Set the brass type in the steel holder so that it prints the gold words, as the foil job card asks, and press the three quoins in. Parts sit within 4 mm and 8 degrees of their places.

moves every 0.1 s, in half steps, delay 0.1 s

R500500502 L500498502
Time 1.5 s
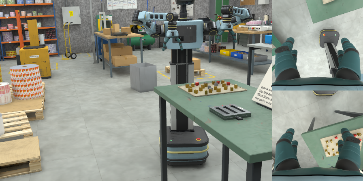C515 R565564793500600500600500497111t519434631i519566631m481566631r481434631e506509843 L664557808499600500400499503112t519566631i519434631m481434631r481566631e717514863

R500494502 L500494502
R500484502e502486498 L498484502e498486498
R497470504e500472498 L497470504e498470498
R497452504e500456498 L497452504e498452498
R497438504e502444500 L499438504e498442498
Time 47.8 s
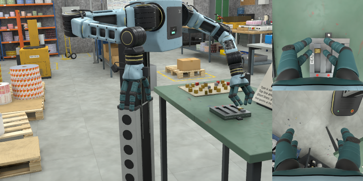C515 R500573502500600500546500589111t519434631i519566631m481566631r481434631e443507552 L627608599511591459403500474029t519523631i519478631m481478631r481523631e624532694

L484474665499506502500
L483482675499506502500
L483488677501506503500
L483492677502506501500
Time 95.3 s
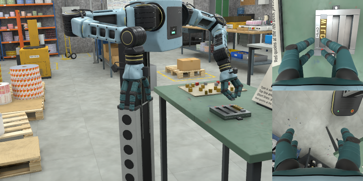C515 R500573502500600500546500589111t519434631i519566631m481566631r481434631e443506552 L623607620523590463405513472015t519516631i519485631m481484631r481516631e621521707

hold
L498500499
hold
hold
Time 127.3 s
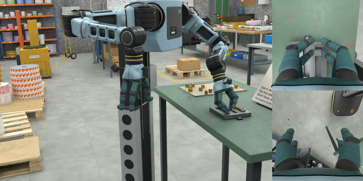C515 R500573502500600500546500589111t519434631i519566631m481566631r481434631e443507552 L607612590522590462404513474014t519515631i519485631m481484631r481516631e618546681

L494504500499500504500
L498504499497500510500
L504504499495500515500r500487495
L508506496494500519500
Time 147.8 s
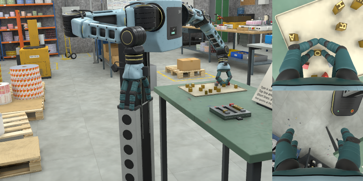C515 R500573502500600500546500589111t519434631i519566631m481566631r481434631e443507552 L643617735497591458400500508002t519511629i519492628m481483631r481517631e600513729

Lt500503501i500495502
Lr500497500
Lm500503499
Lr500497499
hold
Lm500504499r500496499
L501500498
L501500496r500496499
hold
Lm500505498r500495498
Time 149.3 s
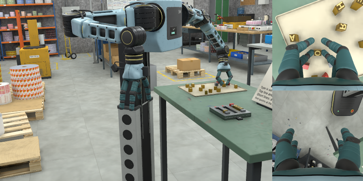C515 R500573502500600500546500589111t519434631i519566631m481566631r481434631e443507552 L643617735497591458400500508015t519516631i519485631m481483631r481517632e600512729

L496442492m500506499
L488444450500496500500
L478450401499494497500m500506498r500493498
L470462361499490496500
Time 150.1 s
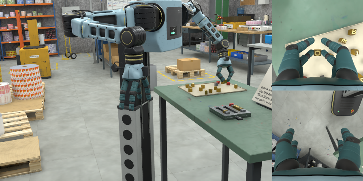C515 R500573502500600500546500589111t519434631i519566631m481566631r481434631e443507552 L637605708502591459400502501015t519516631i519485631m481483632r481517631e587498735

L457490328497488495500
L455492329499488496500r500492497
L453494328497486495500
L451494328497486495500m500508498
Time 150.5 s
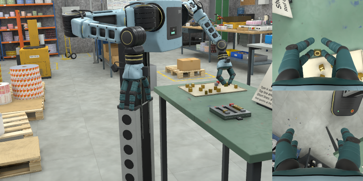C515 R500573502500600500546500589111t519434631i519566631m481566631r481434631e443507552 L631604682507591460400505494015t519516631i519485631m481483631r481516631e589494734

L449494327495486494500
L449494329495486494500
L452496332498486493500m500509497
L451496334498484493500
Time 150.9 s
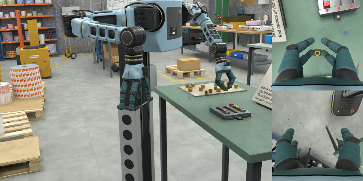C515 R500573502500600500546500589111t519434631i519566631m481566631r481434631e443507552 L623603655511591460401507488015t519516631i519485631m481483631r481516631e596502731

L451498336499484491500r500491498
L449500335498484493500e566640410
L444502336498486493500e560644387
L442506337500486494500e551642365
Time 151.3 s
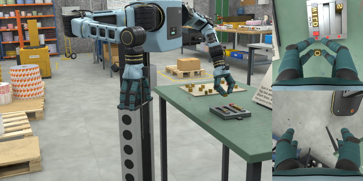C515 R500573502500600500546500589111t519434631i519566631m481566631r481434631e443507552 L615604629517590461402510480015t519516631i519485631m481483631r481516631e606522723

L440508343500488494500m500510497r500491497e534634351
L445512361e516610362
L453514389e504582386
L468512429m500510496
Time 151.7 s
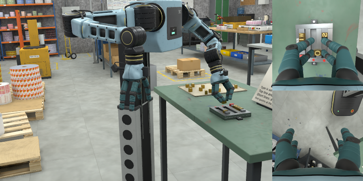C515 R500573502500600500546500589111t519434631i519566631m481566631r481434631e443507552 L607606605522590462404513475015t519516631i519485631m481484631r481516632e613543701

Lr500490496
hold
hold
Lm500510496
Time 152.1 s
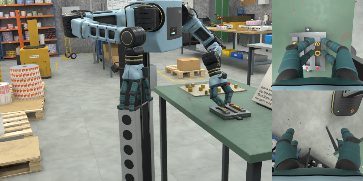C515 R500573502500600500546500589111t519434631i519566631m481566631r481434631e443507552 L604607598522590462404513474015t519516631i519485631m481484631r481516631e613549692

hold
hold
Lr500489496
Lm500511496
L499498504
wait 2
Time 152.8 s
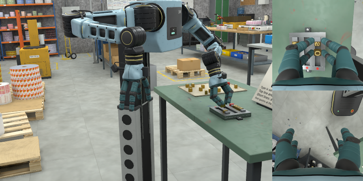C515 R500573502500600500546500589111t519434631i519566631m481566631r481434631e443507552 L604607598522590462404513474015t519516631i519485631m481484631r481516631e613549692

hold
L501500503
L501504503
L504508501499502502500r500488495
L504512499
L506514500501504503500
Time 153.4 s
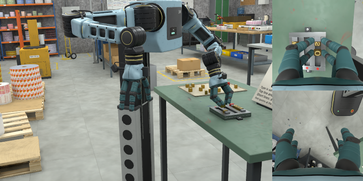C515 R500573502500600500546500589111t519434631i519566631m481566631r481434631e443507552 L604608598522590462404512475015t519516631i519485631m481484631r481516631e613549692

L506514500502504501500m500512496
L504514499
L502514501
L499514502
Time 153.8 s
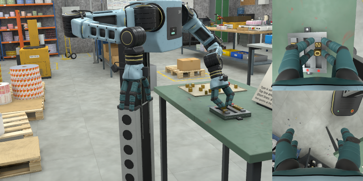C515 R500573502500600500546500589111t519434631i519566631m481566631r481434631e443507552 L605610598520590462404512477015t519516631i519485631m481484631r481516631e613549692

L499514502
L499512502
L497510501r500488496
L496506501m500513496
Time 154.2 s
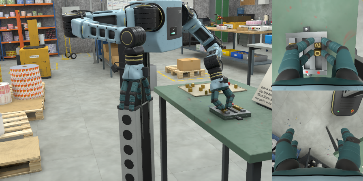C515 R500573502500600500546500589111t519434631i519566631m481566631r481434631e443507552 L605612598520590462403512477015t519516631i519485631m481484631r481516631e612550692

L496506501499500504500
L500506500497500510500
L504506499495500515500r500487495
L508506496494500519500m500513495
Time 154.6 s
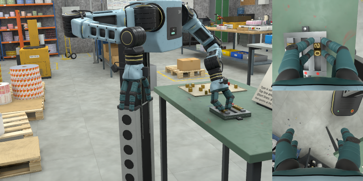C515 R500573502500600500546500589111t519434631i519566631m481566631r481434631e443507552 L605614598518590461403510477015t519516631i519485631m481484632r481516631e612550692

L508504496495500517500
hold
L503500499498500508500m500514495
L502500501
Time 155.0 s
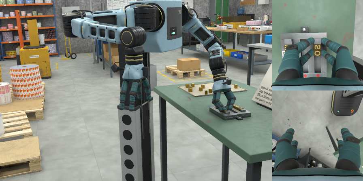C515 R500573502500600500546500589111t519434631i519566631m481566631r481434631e443507552 L606614597511591459403501477015t519516631i519485631m481484632r481516631e613549693

hold
L499500502500500500500m500514494
hold
hold
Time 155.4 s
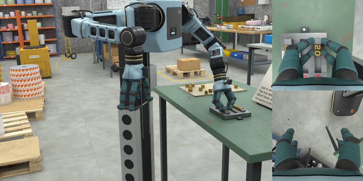C515 R500573502500600500546500589111t519434631i519566631m481566631r481434631e443507552 L606614597510591459403500477015t519516631i519485631m481484631r481516631e613549693

Lr500487495
Lt500504500i500495500m500509495r500491496
Lt500507500i500493500m500506496r500495497
Lm500505496r500496496
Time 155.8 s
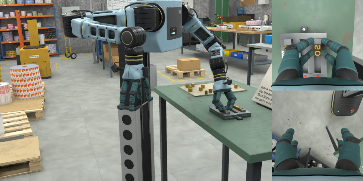C515 R500573502500600500546500589111t519434631i519566631m481566631r481434631e443507552 L606614597510591459403500477017t519517631i519484631m481484631r481516631e613549693

Lm500504497r500497497
Lt500501500m500503498r500498498
Lm500502499r500498499
Lm500501500r500499500
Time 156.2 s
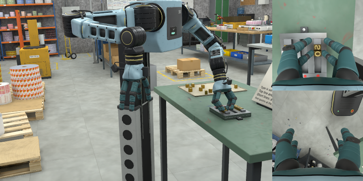C515 R500573502500600500546500589111t519434631i519566631m481566631r481434631e443507552 L606614597510591459403500477029t519523631i519478631m481483629r481518629e613549693

Lm500499500r500500499
Lm500499500r500501500
Lm500498501r500502501
Lm500497501r500503501
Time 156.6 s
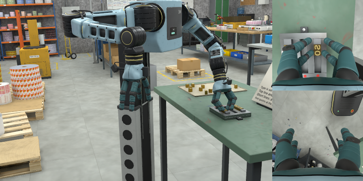C515 R500573502500600500546500589111t519434631i519566631m481566631r481434631e443507552 L606614597510591459403500477029t519523631i519478631m481482629r481518629e613549693

Lm500496502r500504502
Lr500503501
L502498501
L500490500
L499480502
L499462502
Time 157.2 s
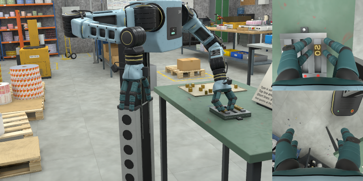C515 R500573502500600500546500589111t519434631i519566631m481566631r481434631e443507552 L606614597510591459403500477029t519523631i519478631m481478631r481522631e613549693

L502450507500498500500e514478509
L520448544500486500500
L539454590500472500500
L556466629500460500500
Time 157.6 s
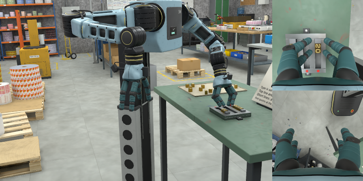C515 R500573502500600500546500589111t519434631i519566631m481566631r481434631e443507552 L606607598510591459403500475029t519523631i519478631m481478631r481522631e614546695

L565476648500454500500
L568484657500450500500
L568488657500450500500
L568490657500448500500
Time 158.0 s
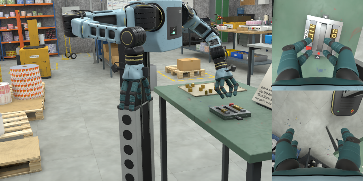C515 R500573502500600500546500589111t519434631i519566631m481566631r481434631e443507552 L616603619519591462411499454029t519523631i519478631m481478631r481522631e610534713

L568492657501450498500
L568494657501450498500
L568496657502450501500
L568496657502450501500
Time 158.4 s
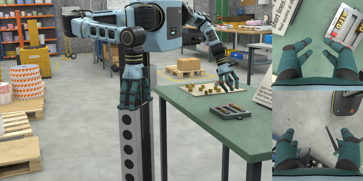C515 R500573502500600500546500589111t519434631i519566631m481566631r481434631e443507552 L627602644529590468427499431029t519523631i519478631m481478631r481522631e603515727

L568498657500448500500e454408526
L568500659501448498500e457424518
L568500659501448498500e460440513
L566502659502450501500
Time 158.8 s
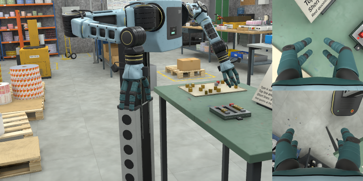C515 R500573502500600500546500589111t519434631i519566631m481566631r481434631e443507552 L638601668536590477449499414029t519523631i519478631m481478631r481522631e596499732

L566504659502450501500
L566506657502450501500
L566508657501448498500
L566510657501450498500
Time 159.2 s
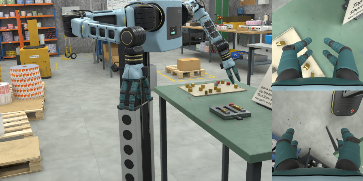C515 R500573502500600500546500589111t519434631i519566631m481566631r481434631e443507552 L647602691540591487470499404029t519523631i519478631m481478631r481522631e592492733

L564512656501452498500
L558516637503464499500
L546518613
L532514573
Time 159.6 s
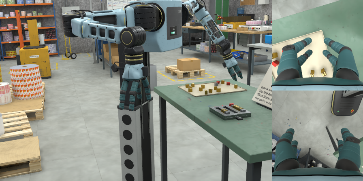C515 R500573502500600500546500589111t519434631i519566631m481566631r481434631e443507552 L658604718543590499499499400029t519523631i519478631m481478631r481522631e593492732

hold
L508502515
L503500505500500500500
hold
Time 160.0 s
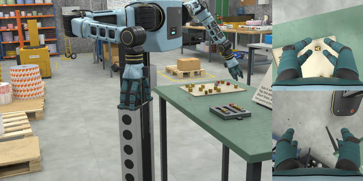C515 R500573502500600500546500589111t519434631i519566631m481566631r481434631e443507552 L662606727543590501503500400029t519523631i519478631m481478631r481522631e595493731

hold
hold
hold
L501520496
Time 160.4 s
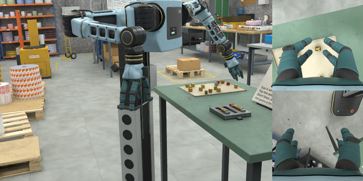C515 R500573502500600500546500589111t519434631i519566631m481566631r481434631e443507552 L662606728543590501503499400029t519523631i519478631m481478631r481522631e596493731

L504540493501502503500
L504554493
L503554497
L502544501
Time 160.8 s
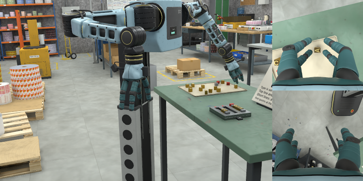C515 R500573502500600500546500589111t519434631i519566631m481566631r481434631e443507552 L663612727542591501502500400029t519523631i519478631m481478631r481522631e597498731

L500532500
hold
L498510499
hold
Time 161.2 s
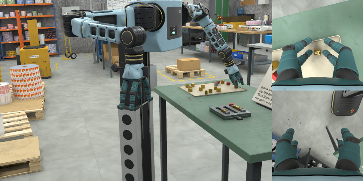C515 R500573502500600500546500589111t519434631i519566631m481566631r481434631e443507552 L663617727542591501502500400029t519523631i519478631m481478631r481522631e598503731

L500500500t500495500i500506500m500506500r500495500
hold
Lt500495500
Lt500497499i500504499m500504499r500497499
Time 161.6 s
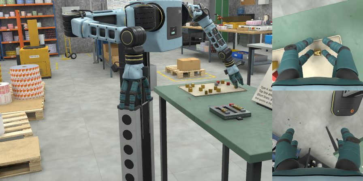C515 R500573502500600500546500589111t519434631i519566631m481566631r481434631e443507552 L663617727542591501502500400020t519518631i519482631m481482631r481519631e598503731

Lt500491497i500513495m500514495r500487496
Lt500486494i500521490m500522490r500479491
Lm500521490r500479491
Lt500506503i500491504m500500501r500499501
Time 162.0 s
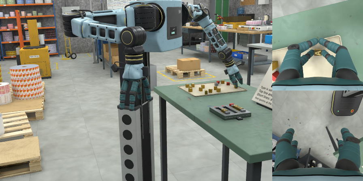C515 R500573502500600500546500589111t519434631i519566631m481566631r481434631e443507552 L663617727542591501502500400000t519509628i519494627m481485631r481517631e598503731

Lm500499501
Lr500498501
Lr500497500
hold
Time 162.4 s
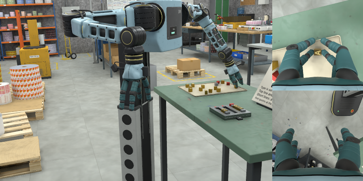C515 R500573502500600500546500589111t519434631i519566631m481566631r481434631e443507552 L663617727542591501502500400013t519515631i519486631m481483632r481518632e598503731

Lm500502499r500496499
hold
Lm500503499
Lm500503499r500496498
L499500497m500504499r500496498
Lr500496498
Lm500504498
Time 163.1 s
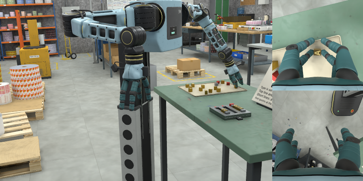C515 R500573502500600500546500589111t519434631i519566631m481566631r481434631e443507552 L663617727542591501502500400014t519515631i519485631m481483632r481517631e598503731

Lm500505498r500495498
hold
hold
L500488500m500506499
L500474500m500506498
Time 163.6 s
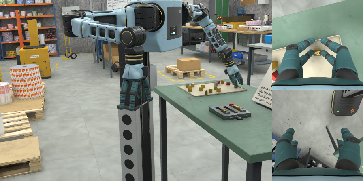C515 R500573502500600500546500589111t519434631i519566631m481566631r481434631e443507552 L663617727542591501502500400014t519515631i519485631m481483631r481516631e598503731

L500456500
L497444491500502500500
L486442452503514499500m500506498r500494499
L473450406503528499500m500507498
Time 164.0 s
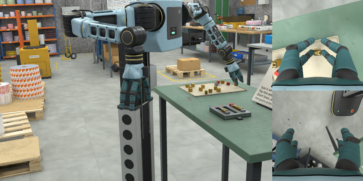C515 R500573502500600500546500589111t519434631i519566631m481566631r481434631e443507552 L663612727542591501502500400014t519515631i519485631m481483631r481517631e597499731

L462462367504540499500
L455474348504546499500r500493498
L451482340503548499500
L448486337503550499500m500507498
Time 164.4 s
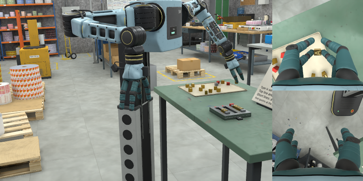C515 R500573502500600500546500589111t519434631i519566631m481566631r481434631e443507552 L658605710542591496485502401014t519515631i519485631m481484631r481517632e594494732

L446488338503550499500
L443490340503550497500r500492497
L438492342503550497500
L436492344503550497500m500508498
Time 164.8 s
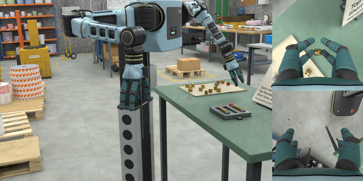C515 R500573502500600500546500589111t519434631i519566631m481566631r481434631e443507552 L650604684540591487459505409014t519515631i519485631m481484631r481517632e596497731

L431494346503550497500r500492497
L426496349501550498500
L423498350501550498500
L418500353501550496500m500509497r500492497
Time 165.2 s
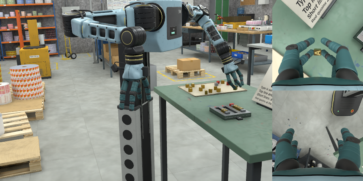C515 R500573502500600500546500589111t519434631i519566631m481566631r481434631e443507552 L640603660537590478437508423014t519515631i519485631m481483632r481516631e600507729

L415500356501550496500
L411502357501550496500
L407502360501550496500r500491497
L405504361501550496500e526612416
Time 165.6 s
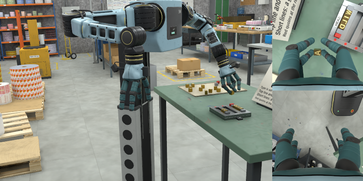C515 R500573502500600500546500589111t519434631i519566631m481566631r481434631e443507552 L627603637532590470418510443014t519515631i519485631m481483632r481516631e605524723

L402508363501548496500m500510496e524606403
L403510367501546496500
L415514383501534498500
L431516407
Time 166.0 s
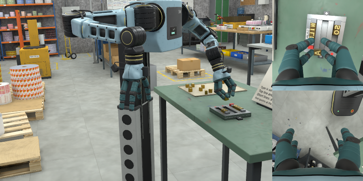C515 R500573502500600500546500589111t519434631i519566631m481566631r481434631e443507552 L614604617526590465408512463014t519515631i519485631m481484631r481516631e609541708

L456512440
L475508471m500510496
Lr500490497
hold
